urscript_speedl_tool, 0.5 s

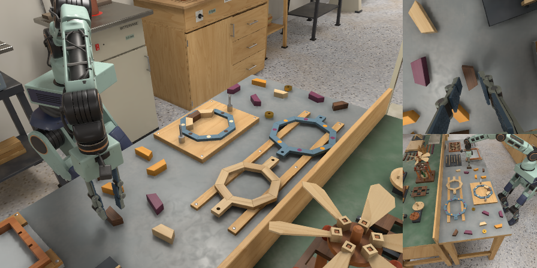R -258 610 598, -1 100 0, -72 -1 -69, 38. Base. Camera 662, -3 56 83, 100 5 0

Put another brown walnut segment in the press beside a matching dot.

speedl(in_tool([0.000, 0.001, 0.030, 0.00, 0.00, 0.00]), a=5)
rq_move(233)
set_base([0.000, 0.000, 0.000])
